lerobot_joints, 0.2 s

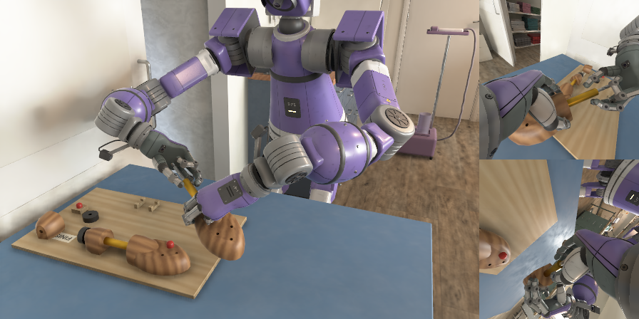R joints 83 34 -52 75 -66 81 8, 559 -45 164, 42 84 -35, -86 25 -44, 27, tips 15 26 124, 23 68 125, 6 68 125, -10 41 65. L joints 87 28 -57 66 98 -62 7, 594 28 139, -39 -54 -74, -85 51 8, 55, tips 14 -11 124, 24 -80 125, 5 -82 126, -10 -43 55. Torso joints 441. Base. Camera 1166 415 559, -80 -43 -41, -47 88 -1
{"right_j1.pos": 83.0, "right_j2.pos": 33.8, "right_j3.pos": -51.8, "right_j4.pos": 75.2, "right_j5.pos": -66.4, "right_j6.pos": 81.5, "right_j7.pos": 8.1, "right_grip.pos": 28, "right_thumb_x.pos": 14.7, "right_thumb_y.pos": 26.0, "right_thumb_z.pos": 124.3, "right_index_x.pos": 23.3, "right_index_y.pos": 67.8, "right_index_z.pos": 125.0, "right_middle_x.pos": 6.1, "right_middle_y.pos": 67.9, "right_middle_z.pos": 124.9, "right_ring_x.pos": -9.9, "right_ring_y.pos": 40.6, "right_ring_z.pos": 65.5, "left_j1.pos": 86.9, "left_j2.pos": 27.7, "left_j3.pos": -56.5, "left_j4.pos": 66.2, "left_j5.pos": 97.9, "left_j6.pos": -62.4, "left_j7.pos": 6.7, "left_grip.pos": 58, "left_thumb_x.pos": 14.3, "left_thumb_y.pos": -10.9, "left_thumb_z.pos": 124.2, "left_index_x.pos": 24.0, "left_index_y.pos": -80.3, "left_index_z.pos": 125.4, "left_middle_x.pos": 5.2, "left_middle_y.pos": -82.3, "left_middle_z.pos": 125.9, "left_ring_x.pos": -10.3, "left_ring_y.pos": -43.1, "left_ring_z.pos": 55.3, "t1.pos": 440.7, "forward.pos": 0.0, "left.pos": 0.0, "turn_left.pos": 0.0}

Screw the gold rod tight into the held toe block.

{"right_j1.pos": 85.5, "right_j2.pos": 36.8, "right_j3.pos": -55.7, "right_j4.pos": 86.3, "right_j5.pos": -80.3, "right_j6.pos": 77.8, "right_j7.pos": -0.7, "right_grip.pos": 28, "right_thumb_x.pos": 15.0, "right_thumb_y.pos": 26.5, "right_thumb_z.pos": 124.4, "right_index_x.pos": 23.3, "right_index_y.pos": 67.8, "right_index_z.pos": 125.0, "right_middle_x.pos": 6.0, "right_middle_y.pos": 67.2, "right_middle_z.pos": 124.9, "right_ring_x.pos": -9.9, "right_ring_y.pos": 41.0, "right_ring_z.pos": 65.3, "left_j1.pos": 87.0, "left_j2.pos": 27.8, "left_j3.pos": -56.5, "left_j4.pos": 66.3, "left_j5.pos": 97.9, "left_j6.pos": -62.4, "left_j7.pos": 6.8, "left_grip.pos": 42, "left_thumb_x.pos": 20.9, "left_thumb_y.pos": -66.8, "left_thumb_z.pos": 101.4, "left_index_x.pos": 20.4, "left_index_y.pos": -48.2, "left_index_z.pos": 117.3, "left_middle_x.pos": 5.1, "left_middle_y.pos": -54.1, "left_middle_z.pos": 117.3, "left_ring_x.pos": -10.3, "left_ring_y.pos": -43.1, "left_ring_z.pos": 55.3, "t1.pos": 440.8, "forward.pos": 0.0, "left.pos": 0.0, "turn_left.pos": 0.0}
